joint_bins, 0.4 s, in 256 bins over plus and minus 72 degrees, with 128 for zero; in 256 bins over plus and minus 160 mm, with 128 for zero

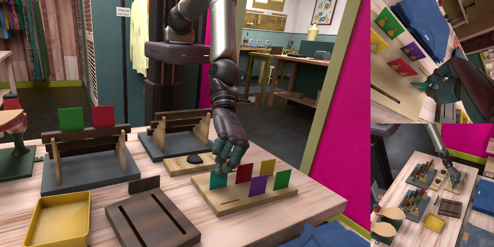R joints 9 72 -16 68 -10 -1 2, 709 -251 66, 0 -35 -94, 99 -13 5, 0, tips 15 38 124, 24 51 126, 6 51 125, -10 40 63, -21 40 57. Torso joints 810. Base. Camera 1051 -581 355, -78 51 -36, 52 85 6

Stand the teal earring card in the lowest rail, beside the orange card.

129 124 129 130 127 130 127 0 128 128 128 128 128 128 128 128 129 128 128 125 128 128 127 128 128 128 128
